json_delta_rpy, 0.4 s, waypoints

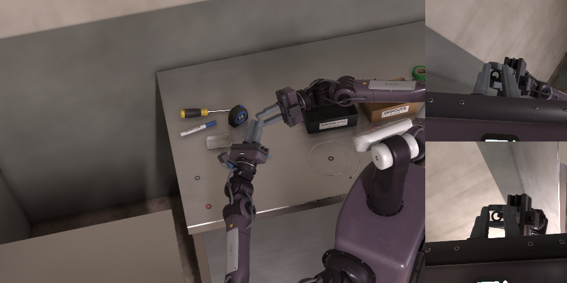R 513 -272 278, 57 82 -8, -34 14 -93, 20. L 514 -245 284, 18 -90 39, -88 3 48, 17. Camera -122 864 1588, 40 -55 -73, -86 -51 -9

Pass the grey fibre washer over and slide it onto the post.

{"right": {"position": {"x": 0.2, "y": -0.2, "z": -0.2}, "rotation": {"roll": 0.1, "pitch": 0.1, "yaw": 0.0}, "grip": 0.12}, "left": {"position": {"x": 0.4, "y": -0.2, "z": 0.1}, "grip": 0.25}}
